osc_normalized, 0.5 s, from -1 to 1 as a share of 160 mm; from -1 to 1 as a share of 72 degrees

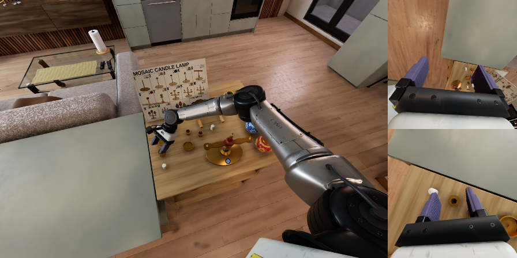R 563 -128 96, -6 71 -71, 100 9 0, 54. L 420 310 445, 0 0 -100, 93 -36 0, 94. Base. Camera 212 -46 750, 40 -36 -84, -66 -75 0

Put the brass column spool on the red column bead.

[-0.020, 0.009, -0.288, 0.000, 0.000, 0.000, -0.16, 0.000, 0.000, 0.000, 0.000, 0.000, 0.000, -1.00, 0.000, 0.000, 0.000]
